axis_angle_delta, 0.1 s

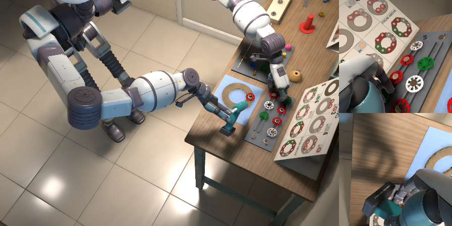R 834 134 178, 99 7 -12, -14 43 -89, 40, tips 30 49 154, 33 97 156, 5 121 154. L 865 452 39, 3 -1 -100, -95 31 -3, 38, tips 22 -18 143, 22 -98 144, 9 -55 93. Base. Camera 1204 -449 1476, -39 29 -88, 70 71 -8

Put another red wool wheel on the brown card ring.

right position: 0.0 0.0 0.1; rotation: 0.86 -0.51 0.04 0.1; gripper: 2.4; thumb: 0.5 2.3 -0.9; index: -0.3 -2.4 -0.5; middle: 0.0 0.0 0.0
left position: 0.0 0.0 -0.1; rotation: 0.79 -0.61 -0.05 0.2; gripper: 3.6; thumb: 0.1 -0.2 -0.4; index: 0.1 0.1 -0.3; middle: 0.0 0.0 0.0
base: 0.0 0.0 0.0
